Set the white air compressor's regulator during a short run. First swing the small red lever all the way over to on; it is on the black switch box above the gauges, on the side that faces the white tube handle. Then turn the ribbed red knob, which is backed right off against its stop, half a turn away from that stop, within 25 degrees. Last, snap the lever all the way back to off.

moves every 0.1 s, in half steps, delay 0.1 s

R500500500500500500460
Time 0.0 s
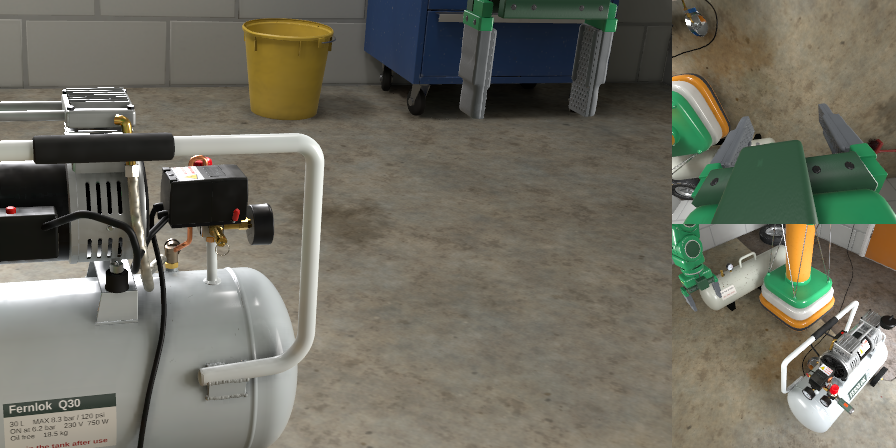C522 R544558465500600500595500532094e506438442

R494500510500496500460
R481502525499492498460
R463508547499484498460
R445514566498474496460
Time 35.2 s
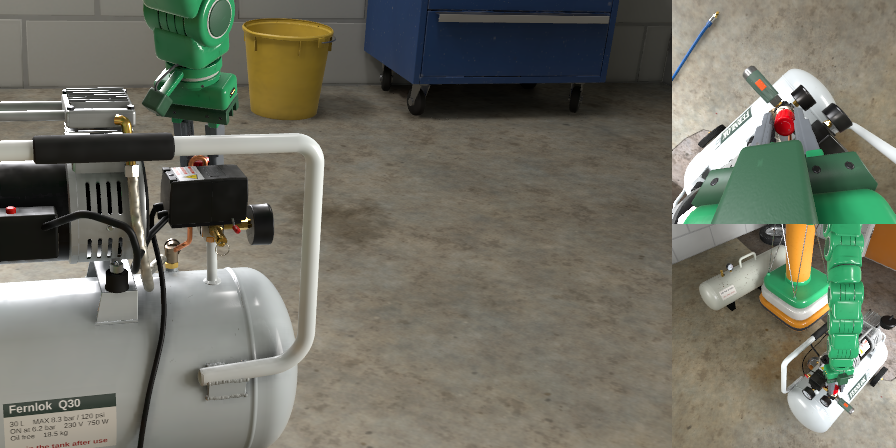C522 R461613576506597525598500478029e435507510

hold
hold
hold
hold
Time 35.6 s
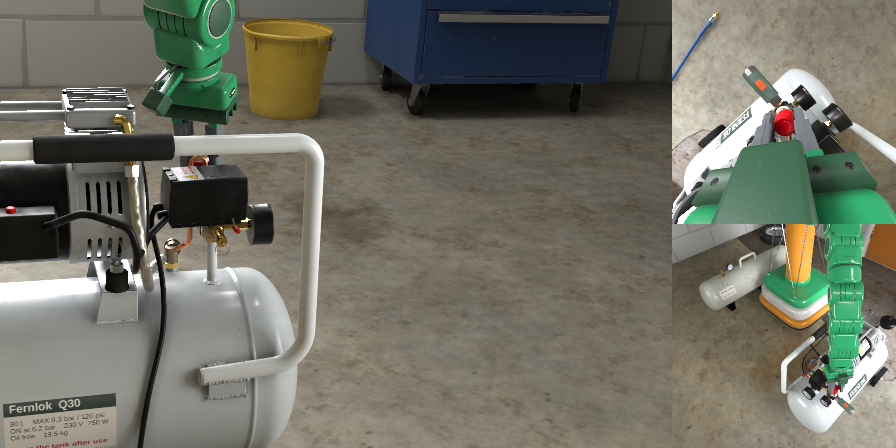C522 R461613576506597525598500478029e435507510

hold
hold
hold
hold
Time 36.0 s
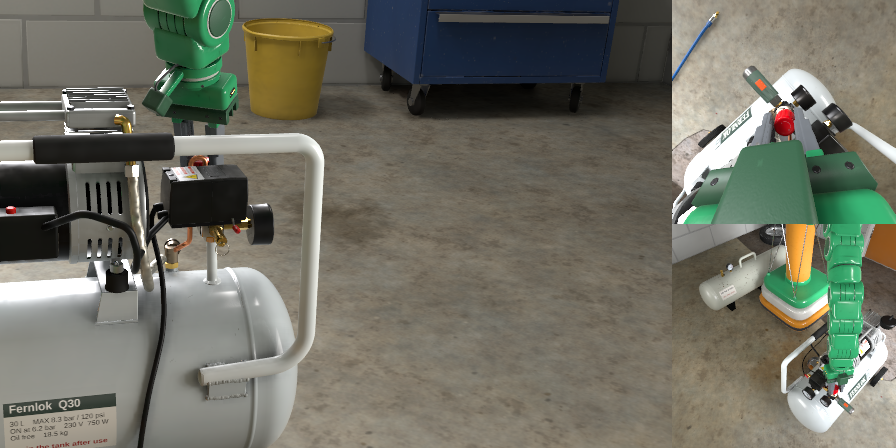C522 R461613576506597525598500478029e435507510

hold
hold
hold
hold
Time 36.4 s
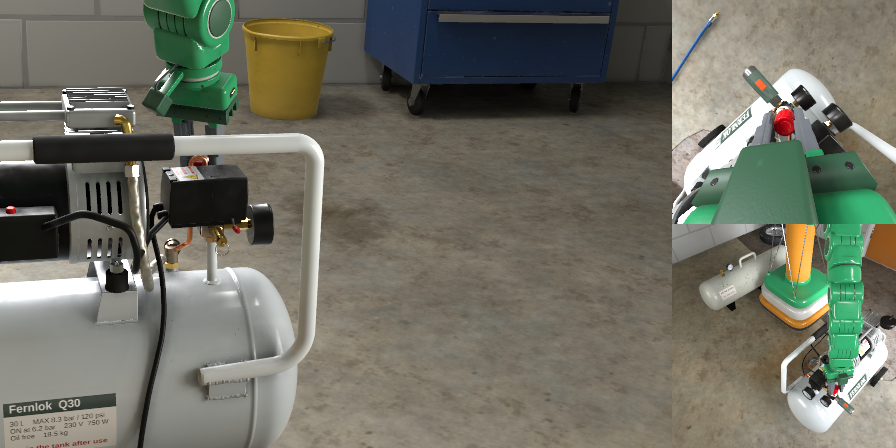C522 R461613576506597525598500478029e435507510

hold
hold
hold
hold
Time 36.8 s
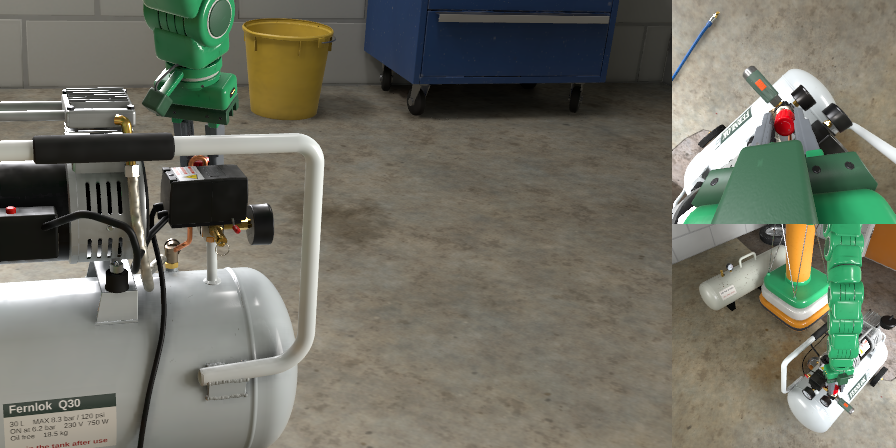C522 R461613576506597525598500478029e435507510

hold
hold
hold
hold
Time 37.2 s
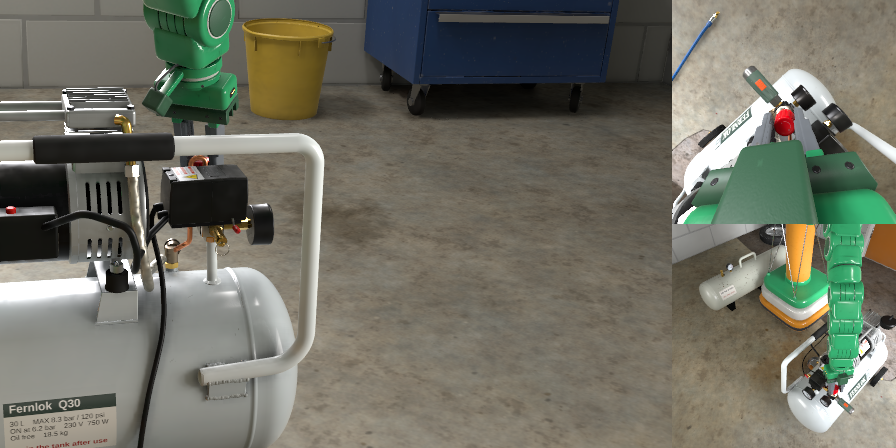C522 R461613576506597525598500478029e435507510

hold
hold
hold
hold
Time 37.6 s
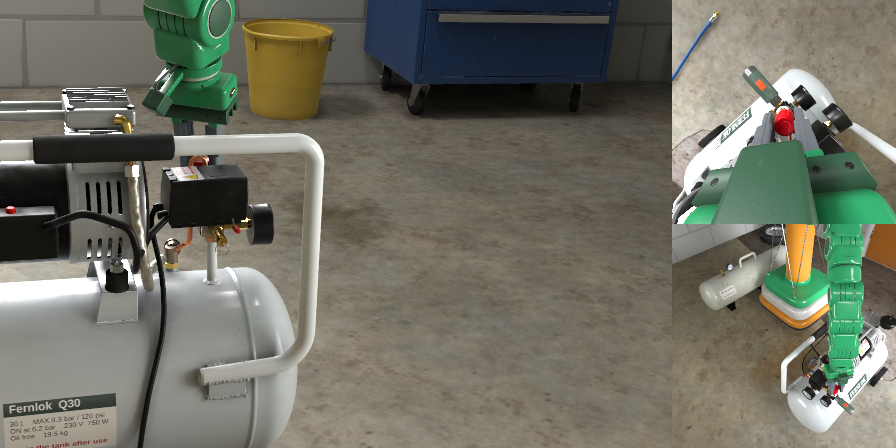C522 R461613576506597525598500478029e435507510

hold
hold
hold
hold
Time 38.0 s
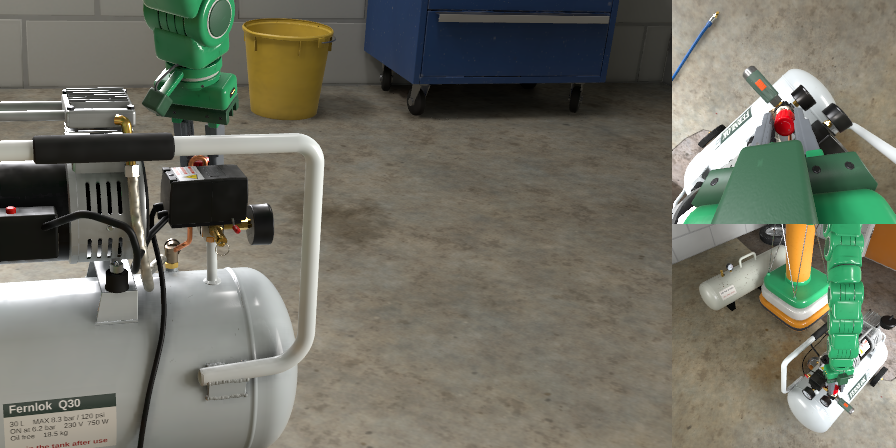C522 R461613576506597525598500478029e435507510

hold
hold
R501500502500500500510
hold
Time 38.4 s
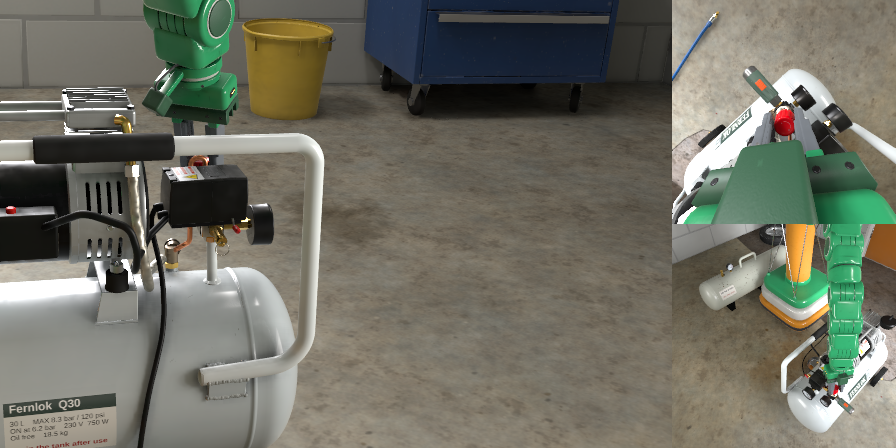C522 R461613576506597525598500478029e435507510

R500500500
hold
R499496498
R497478495
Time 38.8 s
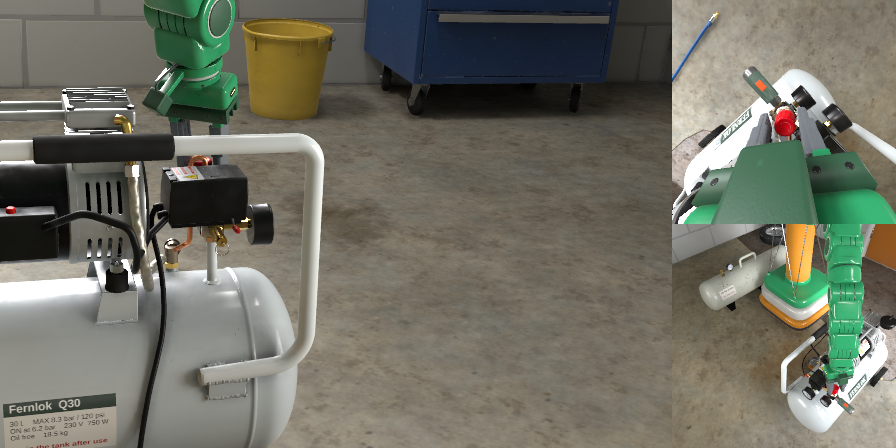C522 R461613576506597525598500478039e435507510

R497456490501506502500
R497434484499530507500
R498430477496558511500
R505450469494580514500
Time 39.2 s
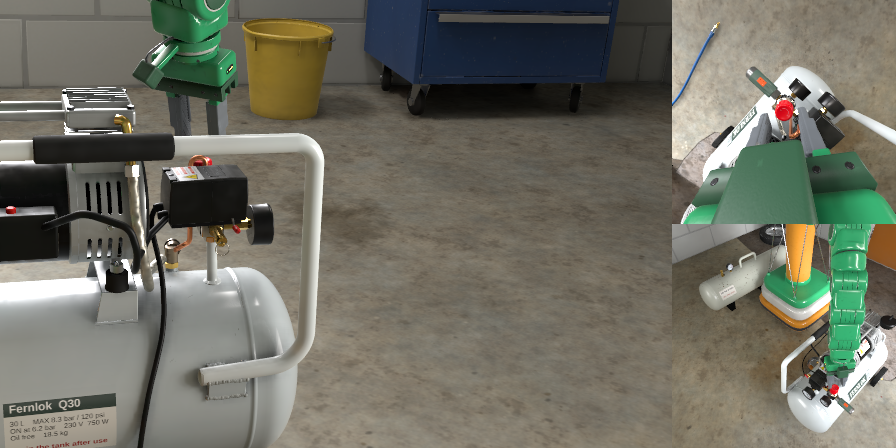C522 R461603573507597524593503463039e435494511

R513472463494594516500
R515486457494600514500
R516494459494602512500
R516498459496602506500
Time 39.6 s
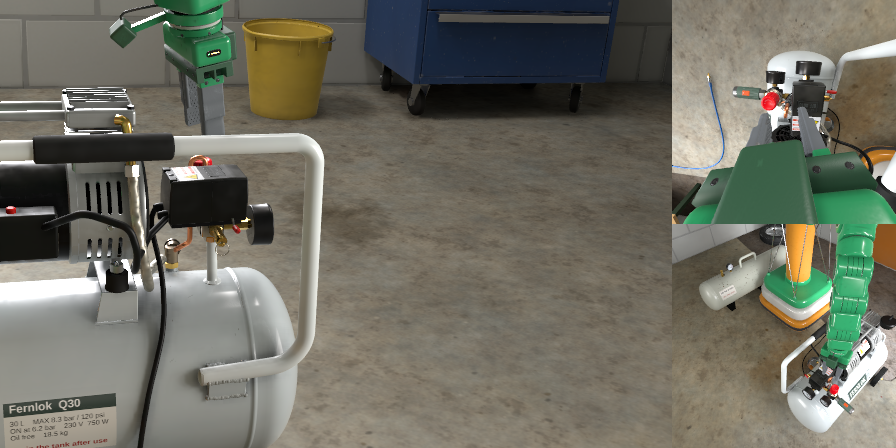C522 R464597565509598515546509412039e429488510

R518496463497600504500
R516496464499596503500
R516500464500592500500e496504495
R517502465502588499500e499502498
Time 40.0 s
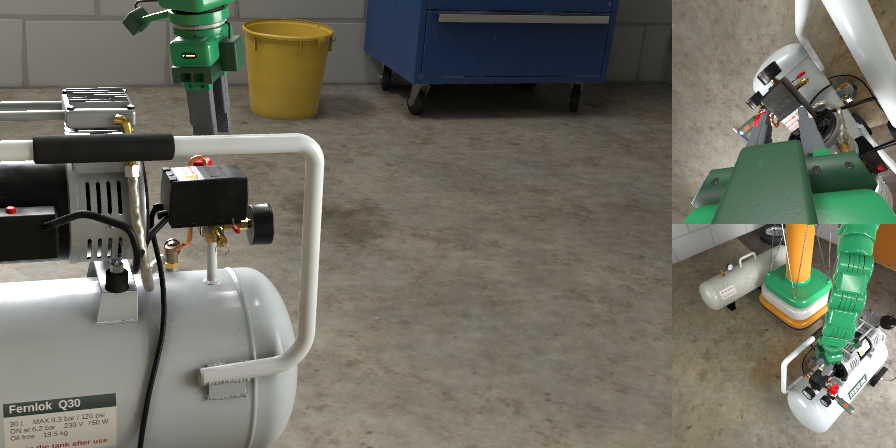C522 R467597556513599506473509404039e424493507

R515506466501588497500e498510496
R518518467502588495500e511510504
R517530474504584494500e520508510
R517542476504574494500e528522507
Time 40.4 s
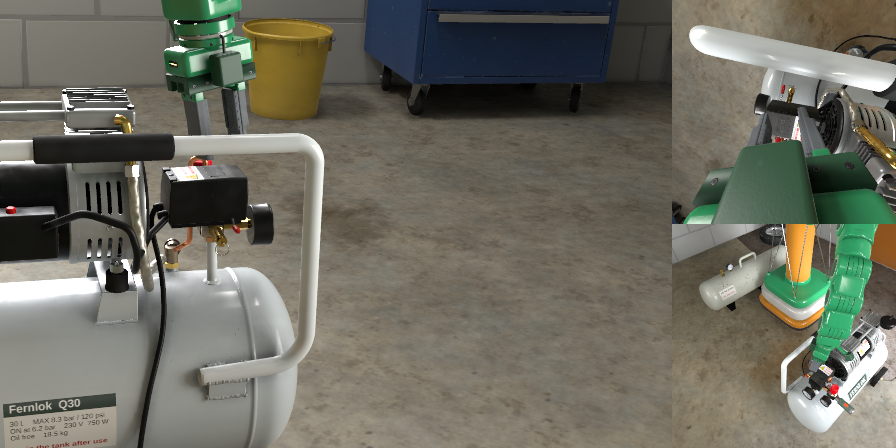C522 R471600549517599497419512442039e425494507

R515562481500546496500e522554500
R517576490499518498500e525574492
R514572493502504499500e532558493
R512558497e536534496
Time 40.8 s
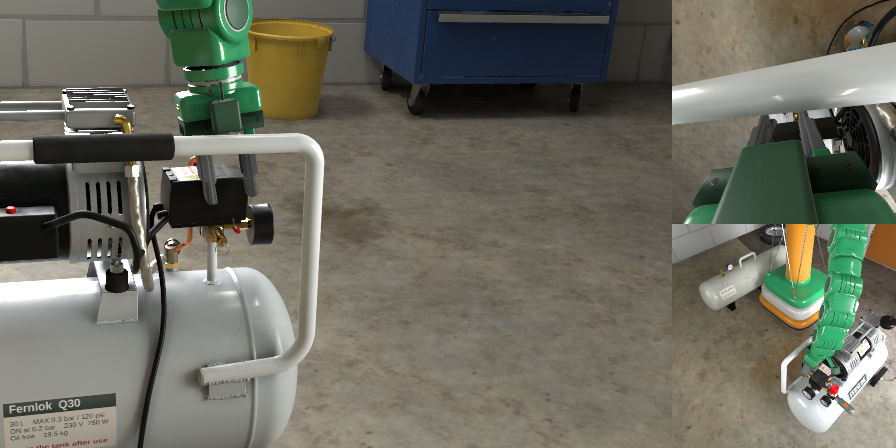C522 R475614545518598492406514468039e430505508

R510542497e536520496
R508528498e533510495
R504514500e523502498
hold
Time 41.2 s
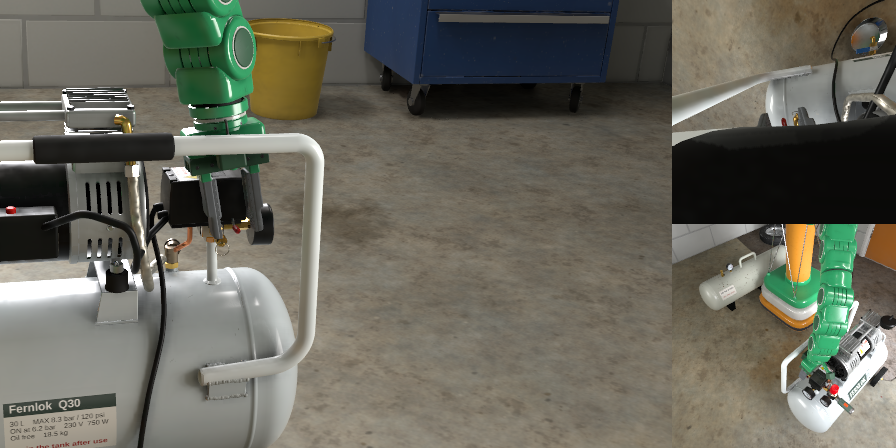C522 R476623544518598493406515468039e437511507

hold
hold
hold
hold
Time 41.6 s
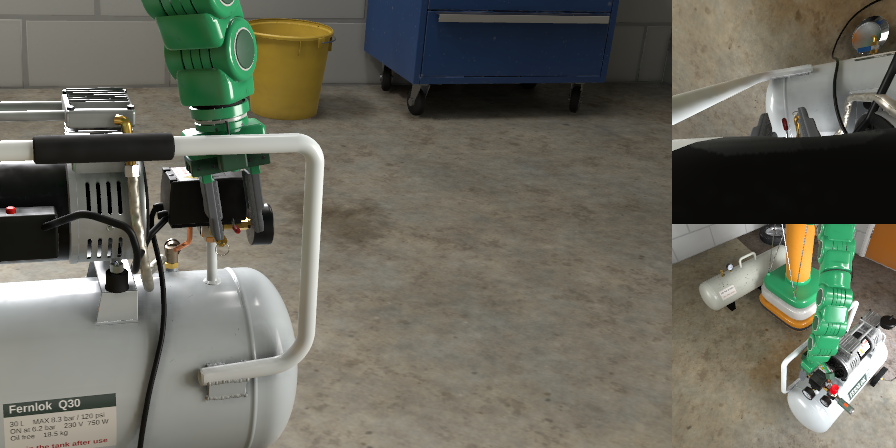C522 R477623545518598493407515468039e439511506

hold
hold
hold
hold
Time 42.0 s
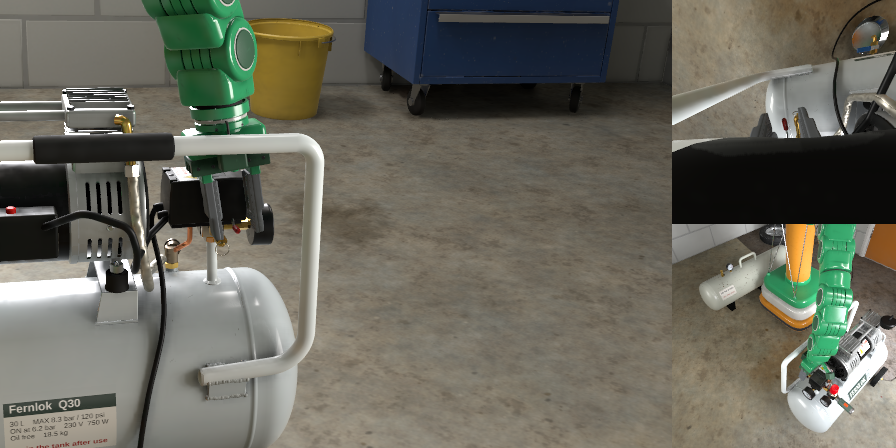C522 R476623545518598493407515468039e439511506

hold
hold
hold
R500500500500500500467
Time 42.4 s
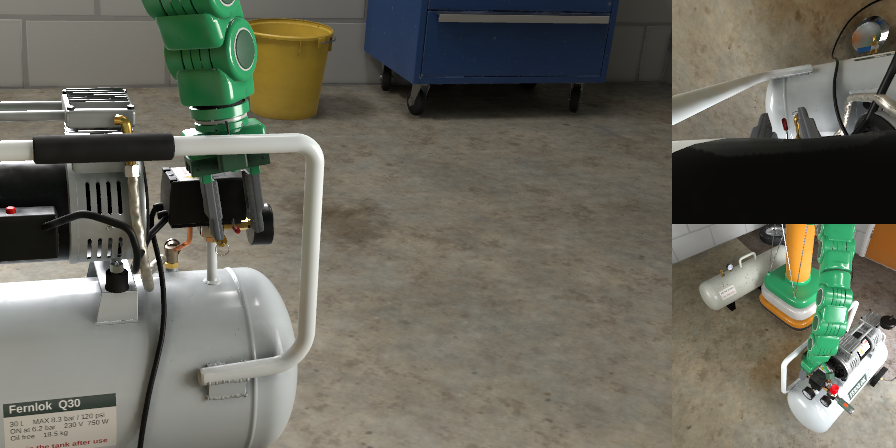C522 R476623545518598493407515468039e439511506

hold
hold
hold
hold
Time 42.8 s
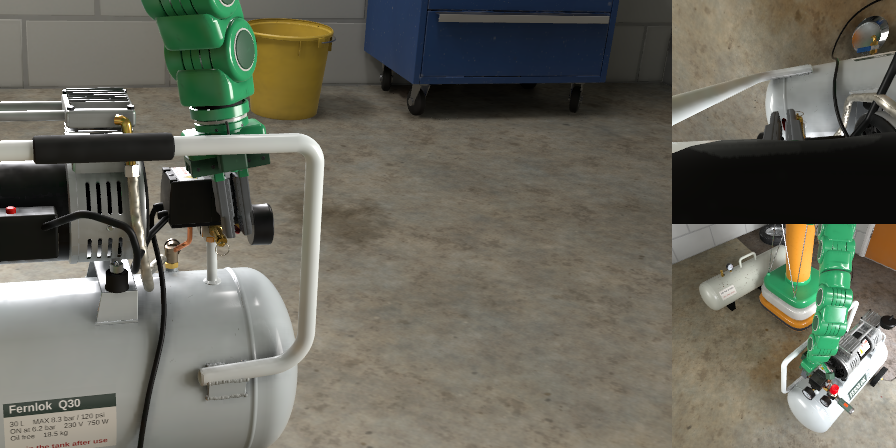C522 R477623545518598493407515468007e439511506

R498500501
R498498501
R497496499500500500497
R497490499500500500505
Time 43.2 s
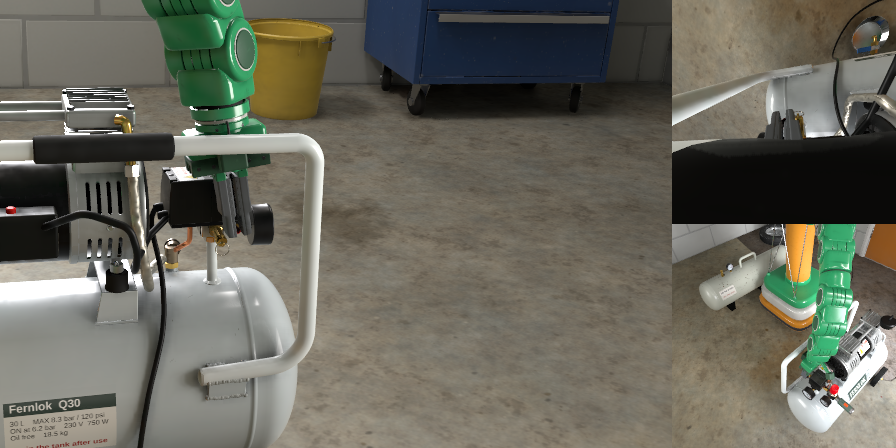C522 R477623545518598493407515468007e439511506

R498482501
R495476504
R495476509
R494478512
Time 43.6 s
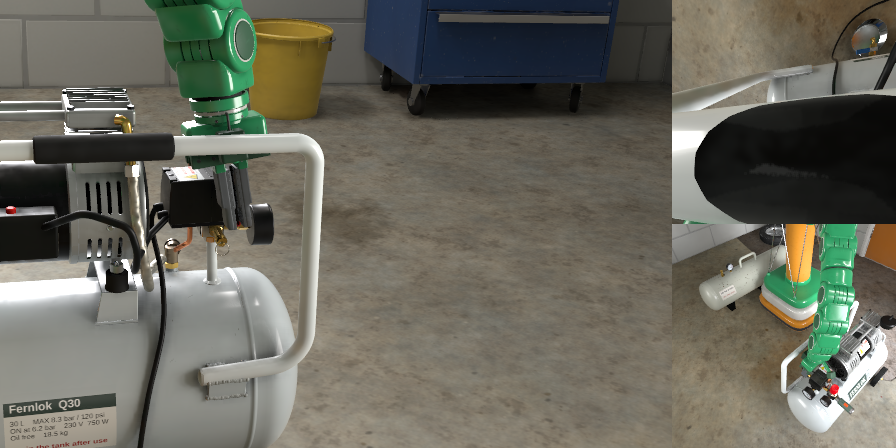C522 R476620545518598492407515467008e438508507

R494486512
R495492509
hold
hold
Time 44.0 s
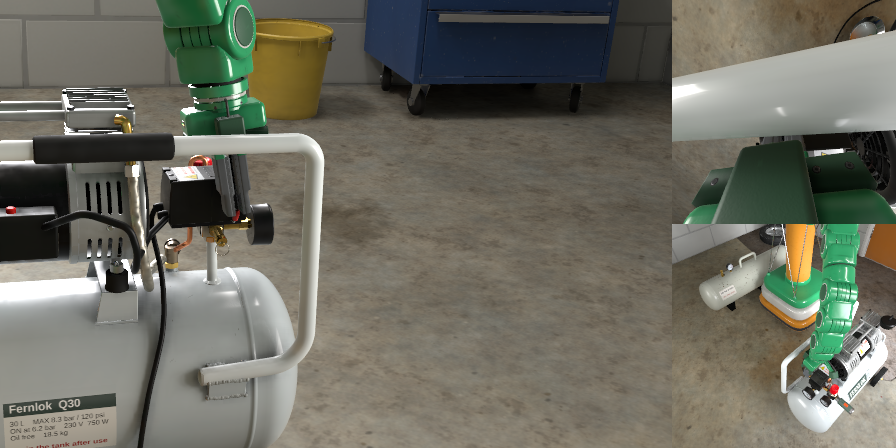C522 R476617547518598493407515467008e438506508

hold
R499500498501500502540
R499498498501500502540
R498488496500500500540
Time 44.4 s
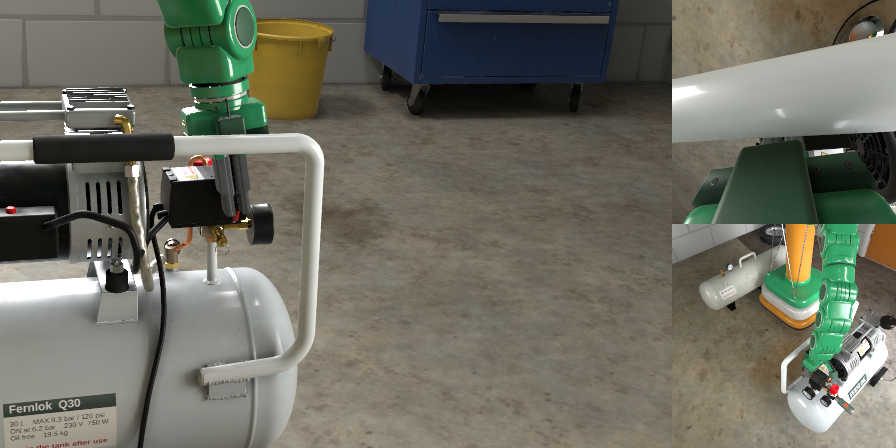C522 R476617547518598493407515468016e438506508

R496472500500500500540
R492448502500500500540
R488426503500502500540
R485420501498502501528
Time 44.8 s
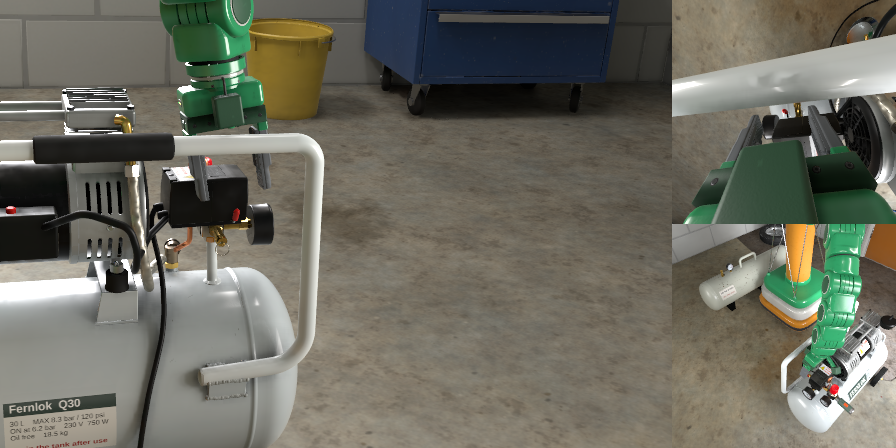C522 R475609547518598494407515468073e437497509

R486420507e497416508
R491442500
R497460504
R498484501
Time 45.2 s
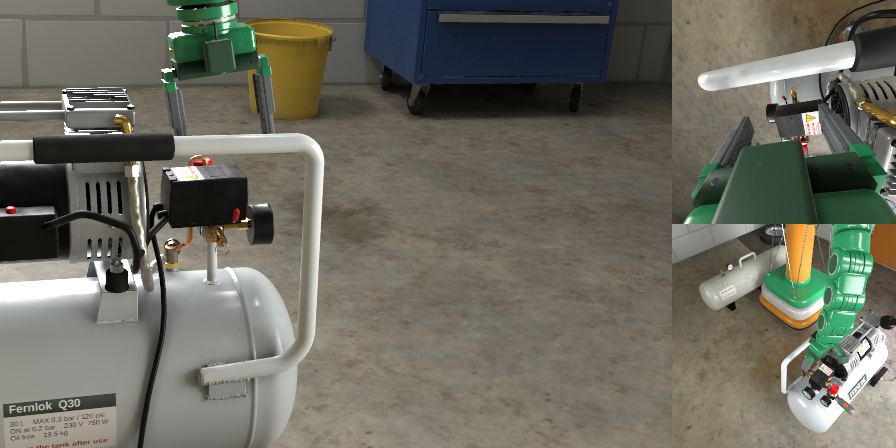C522 R472594547518598494406515468094e436480511

R500494500
hold
hold
hold
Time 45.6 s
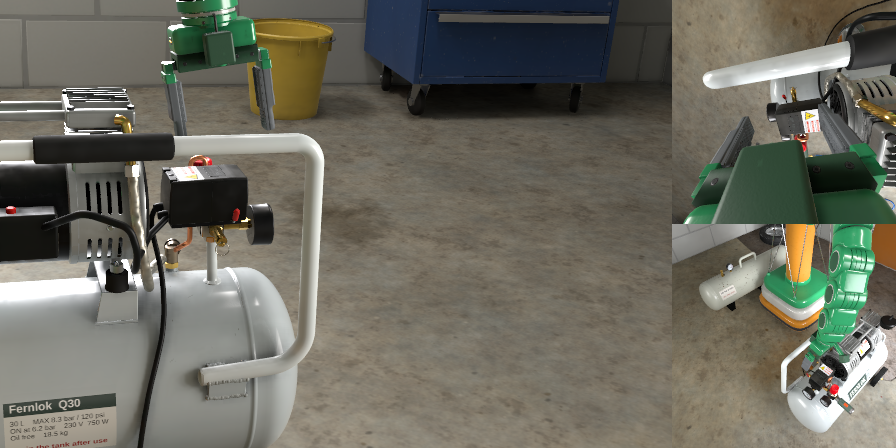C522 R472593548518598493406515468094e436478511

hold
hold
hold
hold
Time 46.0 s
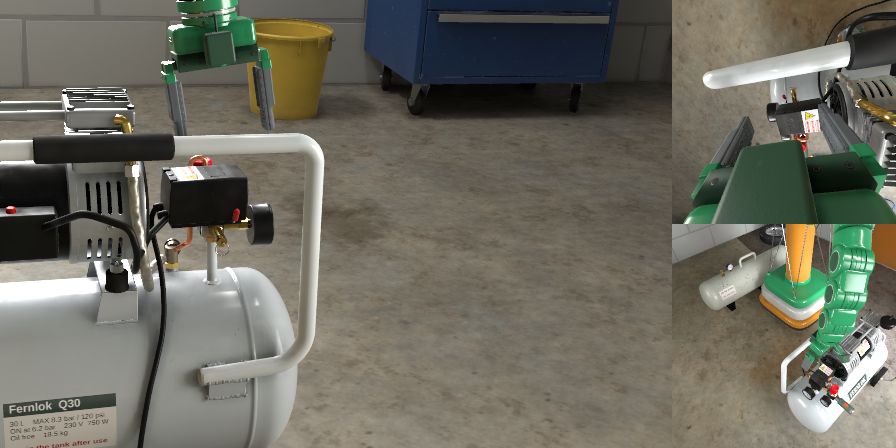C522 R472593547518598493406515468094e436478511

hold
hold
hold
hold
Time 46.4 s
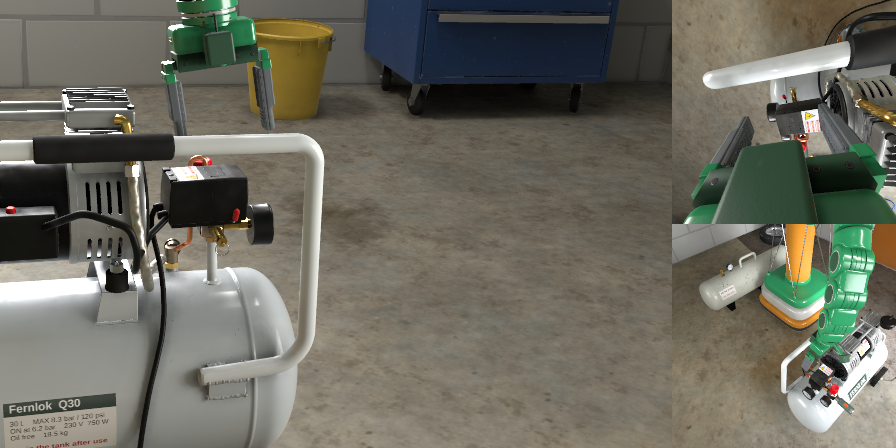C522 R472593548518598493406515468094e436478511

hold
hold
hold
hold
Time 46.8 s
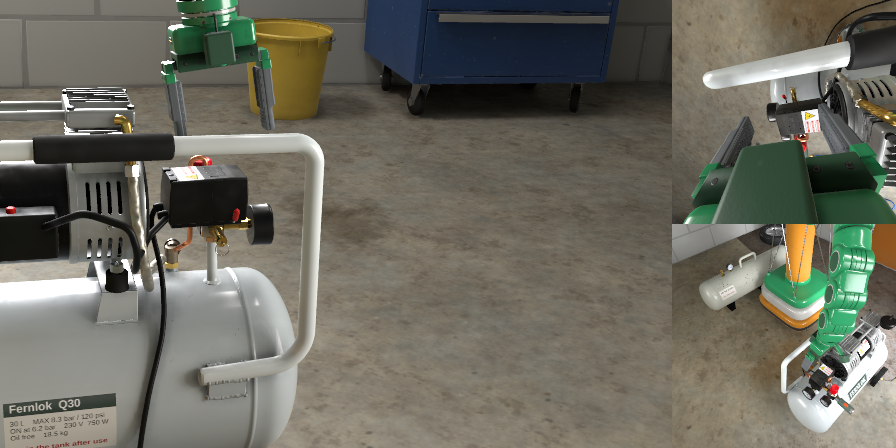C522 R472593548518598493406515468094e436478511

hold
hold
hold
hold
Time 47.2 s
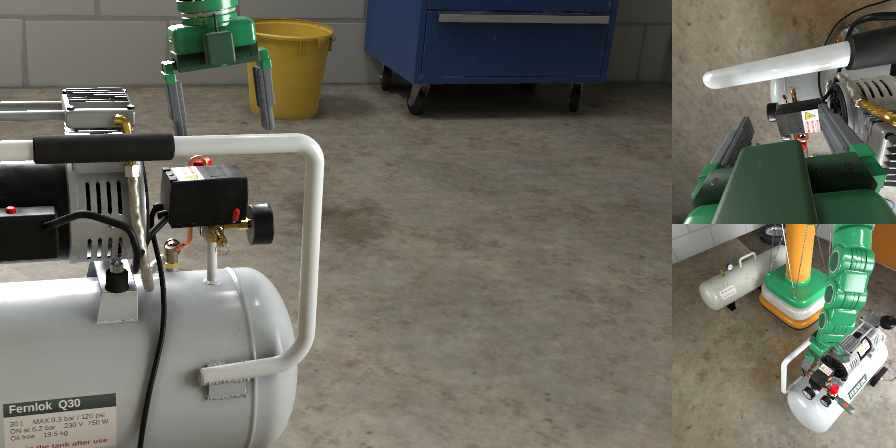C522 R472593548518598493406515468094e436478511

done
